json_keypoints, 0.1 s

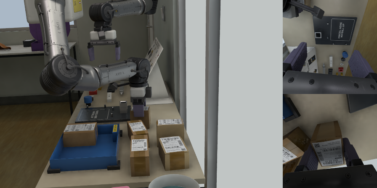R 326 -239 68, 0 0 -100, 16 99 0, 54. L 198 -139 268, 0 -3 -100, -99 15 0, 94. Base. Camera 319 -1421 496, 1 96 -29, 100 -3 -5
{"right": {"points": [326.1, -239.2, 188.3, 320.4, -275.1, 68.1, 332.1, -202.3, 68.5]}, "left": {"points": [198.5, -135.1, 388.3, 141.9, -130.6, 268.2, 254.6, -147.6, 268.5]}, "base": [0.0, 0.0, 0.000]}

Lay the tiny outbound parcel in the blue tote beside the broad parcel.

{"right": {"points": [320.7, -243.8, 209.3, 318.0, -278.3, 89.1, 323.7, -208.2, 89.5]}, "left": {"points": [198.6, -135.3, 388.4, 141.9, -130.8, 268.3, 254.7, -147.8, 268.6]}}
